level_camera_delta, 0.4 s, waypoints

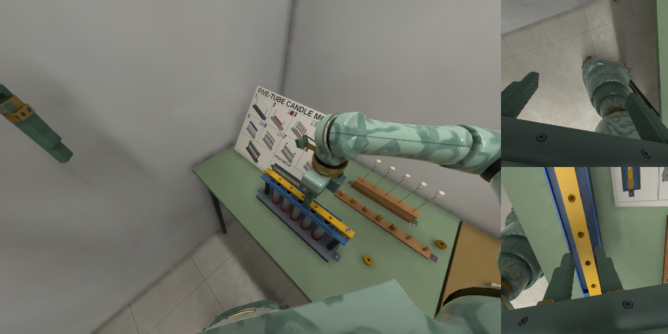R 171 396 251, 2 100 0, 73 -2 68, 27. L -347 174 174, -1 100 0, 98 1 21, 110. Base. Camera 1378, 0 74 67, 100 0 0

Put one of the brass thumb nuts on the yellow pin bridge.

R500480500499500500500 L500500500 B500500500
